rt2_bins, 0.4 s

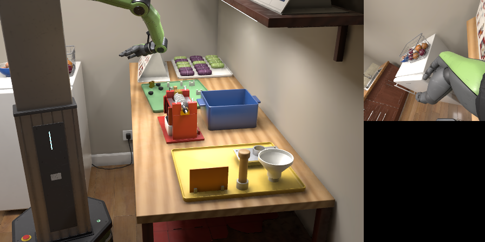R 206 -438 206, 1 96 -28, 98 -6 -20, 22, tips 15 21 124, 15 72 125, 6 44 74, -10 40 66. Base. Camera -1900 54 763, 85 -34 -40, -37 -93 -1

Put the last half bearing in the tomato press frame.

0 129 90 102 96 124 98 197 128 128 128 128 128 128 128 128 128 128 128 128 128 128 128
